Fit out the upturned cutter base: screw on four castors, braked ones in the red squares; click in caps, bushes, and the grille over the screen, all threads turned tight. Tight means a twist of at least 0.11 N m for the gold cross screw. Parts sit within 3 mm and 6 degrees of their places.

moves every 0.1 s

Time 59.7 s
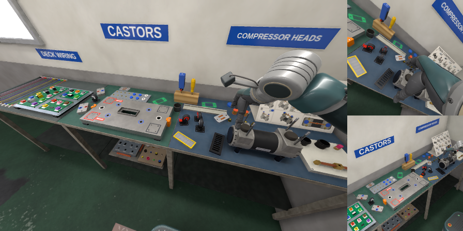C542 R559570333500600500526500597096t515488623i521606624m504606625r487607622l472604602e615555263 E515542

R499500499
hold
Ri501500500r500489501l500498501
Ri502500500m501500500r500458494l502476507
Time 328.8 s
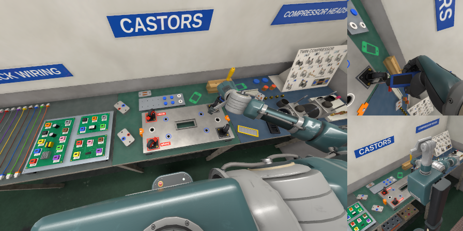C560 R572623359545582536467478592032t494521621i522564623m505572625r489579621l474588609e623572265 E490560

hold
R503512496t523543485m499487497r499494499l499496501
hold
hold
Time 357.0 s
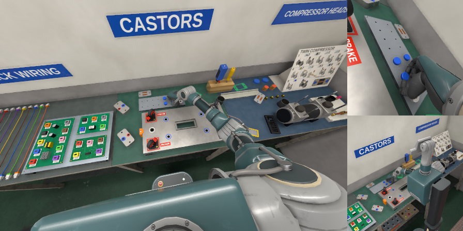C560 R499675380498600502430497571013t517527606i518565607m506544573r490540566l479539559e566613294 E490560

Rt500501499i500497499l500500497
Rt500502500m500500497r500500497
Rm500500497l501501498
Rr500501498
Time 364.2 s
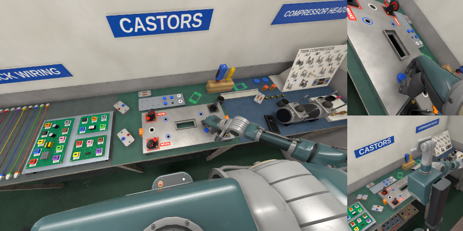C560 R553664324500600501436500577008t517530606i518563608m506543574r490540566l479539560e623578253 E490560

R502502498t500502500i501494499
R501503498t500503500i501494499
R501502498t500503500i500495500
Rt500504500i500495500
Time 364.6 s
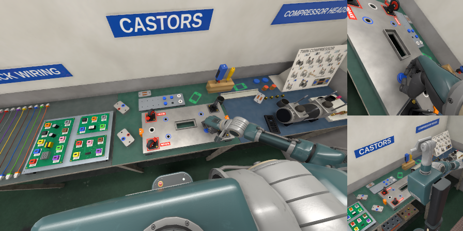C560 R553664324500600501436500577001t517533607i519555608m506543574r490540566l479539560e623578253 E490560

R502502498t500504500i500496500
R502504498t500504500
R502506498t500503500
R503509496t500503500i500499500
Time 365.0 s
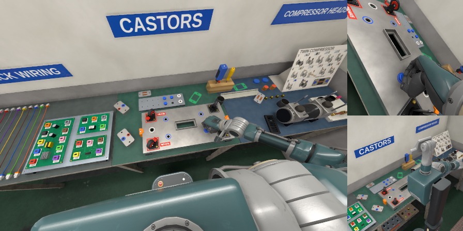C560 R553665324500600501436499577000t517538606i519552607m506543574r490540566l479539560e622579253 E490560

R504513495t500504500
R505516494
R506519494t501503501
R506522493
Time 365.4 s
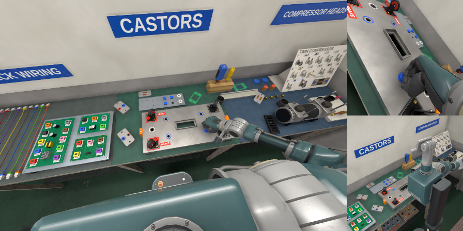C560 R553666324499600502436498577000t517540605i519551606m506543574r490540566l479539560e622579253 E490560

R506525493t501502502
R507525493
Rt501501503
Rt501500503
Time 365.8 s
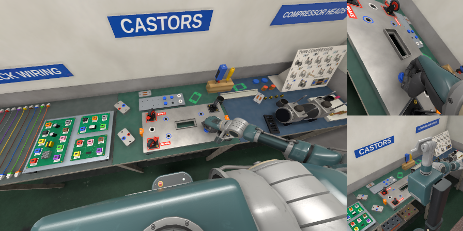C560 R553666325498600503436497577000t517540603i520552604m506544574r490540566l479539560e623580254 E490560

Ri499504504
R507523492t501500501i500500502l500500499
R506518493t501496503i499505503
R504511495t500488505i498513505
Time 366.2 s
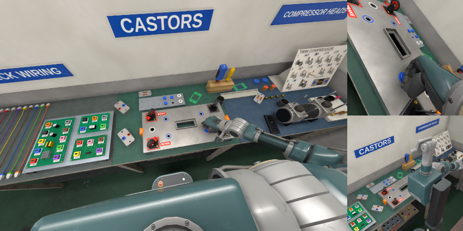C560 R553667325499600502436498577000t517540601i520553602m506544574r490540566l479539559e623580253 E490560

R500500500498502498500t499483505i497519505
R494488507499502499500t499482506i496521506
R486480518500503500500t499483506i497515503l500500501
R479477527501504500500t500493501i499504500
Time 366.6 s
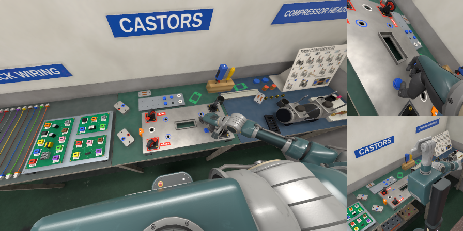C560 R549661329500600500439500579024t516520608i516574608m506544574r490540566l479539560e621581254 E490560

R472483534501505500500t500499499i500499500
R468491539501506500500
R466497542500506501500
R466499543500506501500t500501500
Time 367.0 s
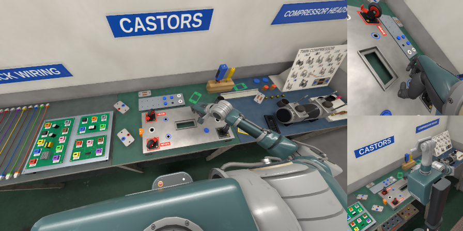C560 R535657345499600500445499584022t516521606i517572608m506544574r490540566l479539560e610599262 E490560

R467500544501506500500
R467500543501506500500
R467501542501506500500
R467502542501506500500
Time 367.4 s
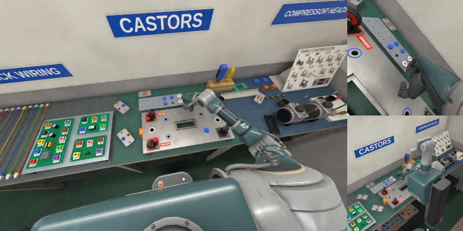C560 R521657363499600500452499588022t516521606i517572608m506544574r490540566l479539560e592611276 E490560

R467506542501507500500
R467509542501507501500
R468514541502506501500
R470517539502506500500
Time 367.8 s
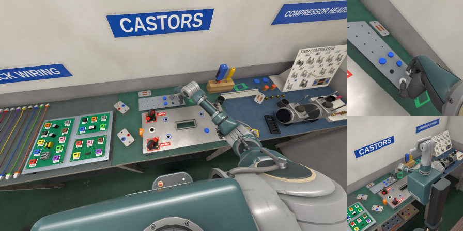C560 R507661380499600501460498592022t516521606i517572608m506544574r490540566l479539560e573615288 E490560

R473518535501506500500
R478516530501505500500
R485512521501503500500
R491508513501502500500
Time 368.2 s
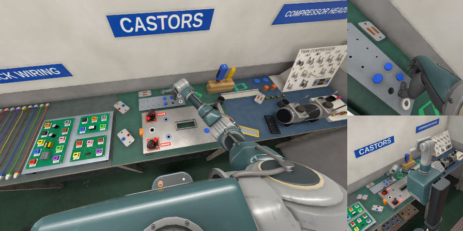C560 R498666390499600501465499594022t516521606i517572608m506544574r490540566l479539560e557614297 E490560

R497504506
R501502501501501501500
hold
hold
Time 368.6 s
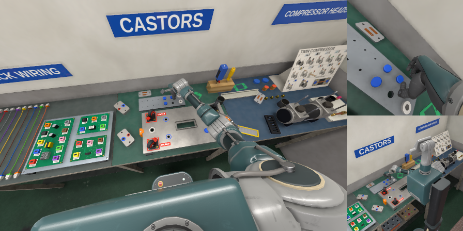C560 R497667392498600502466498594022t516521606i517572608m506544574r490540566l479539560e555613298 E490560

R501504498
R502508498
R502512498
R502514498
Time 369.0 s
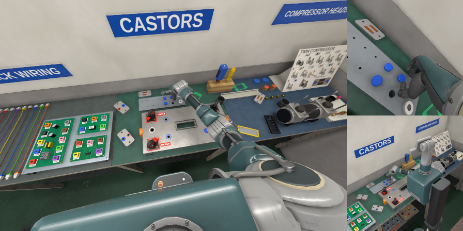C560 R498670392499600502466498594022t516521606i517572608m506544574r490540566l479539560e554614297 E490560

R502514497
R502513497
R502509498
R501506498
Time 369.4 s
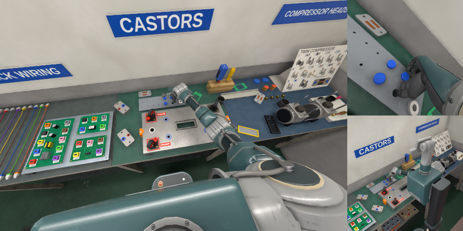C560 R498675392498600502466497594022t516521606i517572608m506544574r490540566l479539560e553614297 E490560

hold
hold
R502502499t501502500i500497500
Rt501505500i501495500
hold
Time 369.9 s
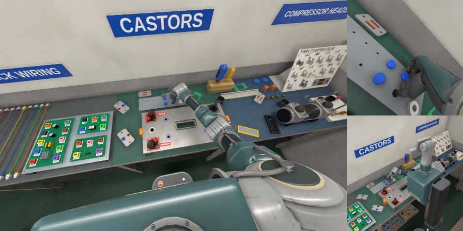C560 R498675392498600502466497594019t517523606i517570607m506544574r490540566l479539560e552614297 E490560

Ri501495501
Ri500495501
Rt500502501i500496500
Rt501503501
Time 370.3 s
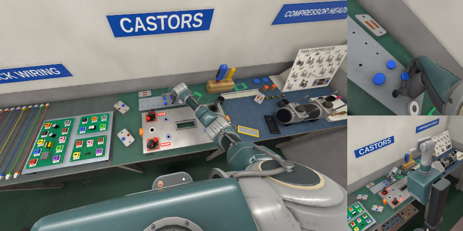C560 R497675392498600502466497594013t517526606i518564608m506543574r490540566l479539560e552614297 E490560

Rt501500500m500500499l500500499
Rt500500499i500498499m500500497r500501498l500500497
Rt500501499i500496499r500500497
Rm500500497r500500497l501500497
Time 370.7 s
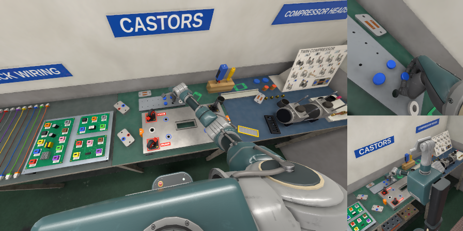C560 R498675392498600502466497594012t517527606i518564607m506543571r490540563l479539557e552614297 E490560

Rm500500497r500500497
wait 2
Rt500501500m500500499r499501499l500501499
hold
R502501498
R502500498
R502497499
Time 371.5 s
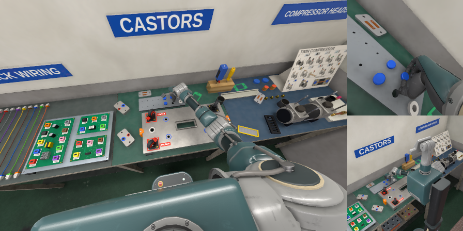C560 R498675392498600502466497594011t517527606i518564608m506544568r490541561l479540555e553614297 E490560

R502494499
R502489498
R504484495
R511480490500498500500
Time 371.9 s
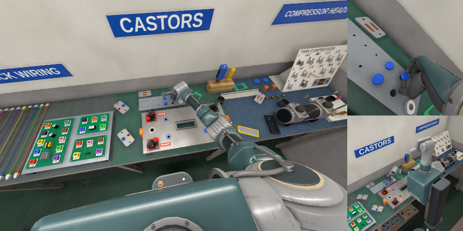C560 R498671392499600502466497594011t517527606i518564608m506544568r490541561l479540555e555614297 E490560

R519477485500496501500
R529477477500494501500
R536478471500493500500
R541480467500492500500e546493483
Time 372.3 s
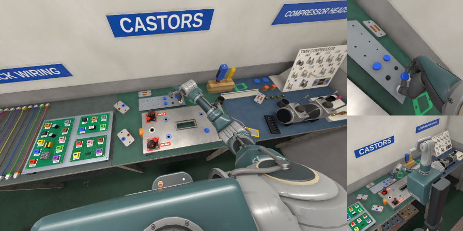C560 R506663385498600502461497592011t517527606i518564608m506544568r490541561l479540555e570615291 E490560

R543483465500491500500
R545488463499491500500
R545491463499492500500
R545497463499492500500
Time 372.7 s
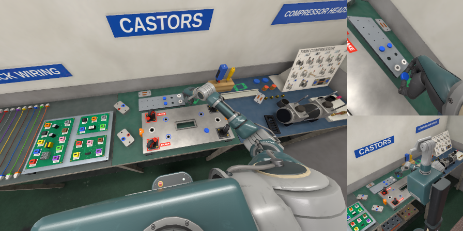C560 R526656370498600503449497586011t517527606i518564608m506544568r490541561l479540555e591609280 E490560

R545502464500491501500
R542509466500492501500
R538514470500493500500
R528518477499494500500
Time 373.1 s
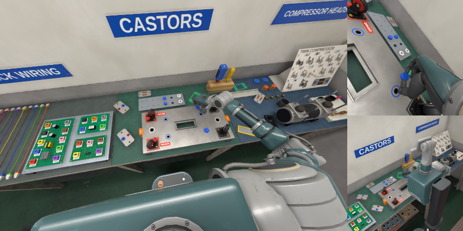C560 R542658357498600503439496579011t517527606i518564608m506544568r490541561l479540555e607600268 E490560

R520517485499496500500
R511513491
R506508495500499500500
R502504498
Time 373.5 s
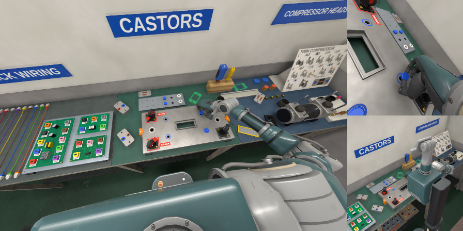C560 R547663353498600502436497577011t517527606i518564608m506544568r490541561l479540555e610597265 E490560

R501502499
hold
hold
R501502499
R501503498
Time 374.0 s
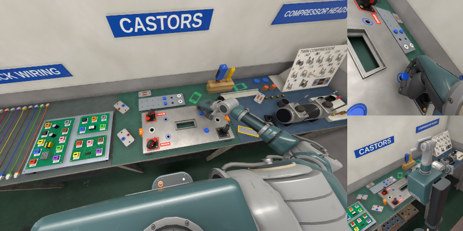C560 R547664353498600502436497577011t517527606i518564608m506544568r490541561l479540555e610597265 E490560

R501505498
R501505498
R501505499
R502505499
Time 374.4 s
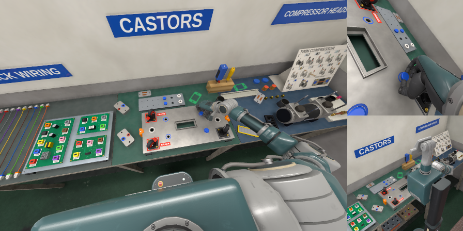C560 R547666352498600502436497577011t517527606i518564608m506544568r490541561l479540555e609598265 E490560

hold
hold
hold
Ri500499499
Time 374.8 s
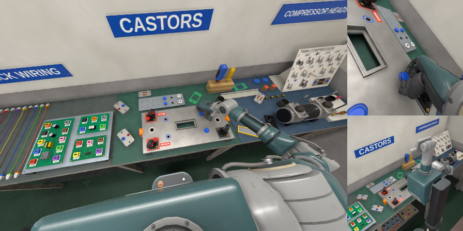C560 R548666352498600502436497577011t517527606i518564608m506544568r490541561l479540555e609598265 E490560

Rt500500499i500499500
Rt500499500i500501500
Rt500498500i500502500
Rt500497500
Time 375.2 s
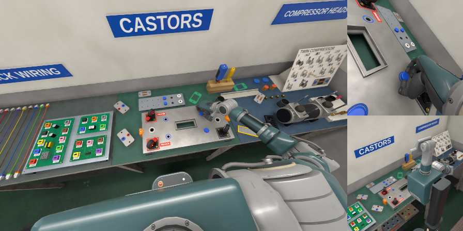C560 R548666352498600502436497577013t517526606i517565608m506544568r490541561l479540555e609598265 E490560

Rt500497500i500503500
Rt500499500i500504499m500500502r500500502l500500501
Rt500501500m500500504r500499503l500499502
Ri500501500m500500504l500498503
